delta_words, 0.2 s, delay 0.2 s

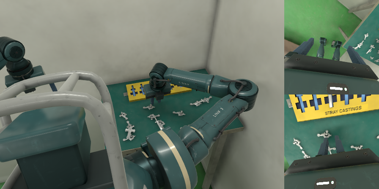R 13 719 707, -8 97 23, 96 1 27, 22. L -395 511 529, 0 100 0, 89 0 45, 110. Base. Camera 773, -5 69 72, 100 7 0

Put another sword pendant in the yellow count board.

R right 9 down 6 near 94 tipnear 2 ccw 5 tipright 1 L right 0 tipaway 0 B500500500
